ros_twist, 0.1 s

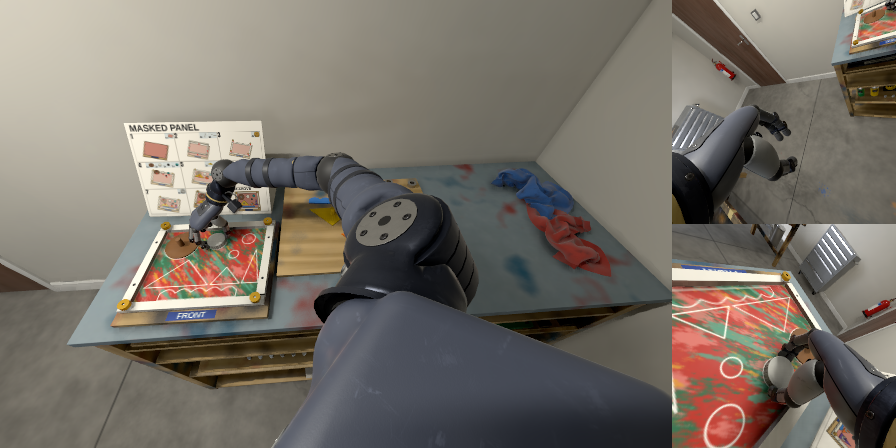R 600 -334 906, 0 0 -100, 54 84 0, 47, tips 15 14 124, 24 76 125, 7 76 125, -10 42 56, -22 42 51. L 375 482 1241, 0 0 -100, -94 34 0, 34, tips 15 -22 124, 24 -72 126, 6 -71 125, -10 -40 66, -22 -39 60. Base. Head -66 49. Camera 81 -71 1497, 27 -60 -75, -91 -41 0

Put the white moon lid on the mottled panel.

right_twist: {linear: {x: 0.000, y: 0.000, z: 0.000}, angular: {x: 0.00, y: 0.00, z: 0.00}}
right_gripper: {position: 0.033}
right_thumb: {thumb_x: 0.000, thumb_y: -0.050, thumb_z: 0.005}
right_index: {index_x: 0.001, index_y: 0.025, index_z: 0.000}
right_middle: {middle_x: 0.000, middle_y: 0.025, middle_z: 0.005}
right_ring: {ring_x: 0.000, ring_y: 0.000, ring_z: 0.000}
right_little: {little_x: 0.000, little_y: 0.000, little_z: 0.000}
left_twist: {linear: {x: 0.000, y: 0.000, z: 0.000}, angular: {x: 0.00, y: 0.00, z: 0.00}}
left_gripper: {position: 0.034}
left_thumb: {thumb_x: 0.000, thumb_y: 0.000, thumb_z: 0.000}
left_index: {index_x: 0.000, index_y: 0.000, index_z: 0.000}
left_middle: {middle_x: 0.000, middle_y: 0.000, middle_z: 0.000}
left_ring: {ring_x: 0.000, ring_y: 0.000, ring_z: 0.000}
left_little: {little_x: 0.000, little_y: 0.000, little_z: 0.000}
cmd_vel: {linear: {x: 0.000, y: 0.000}, angular: {z: 0.00}}
head: {pan: 0.00, tilt: 0.00}
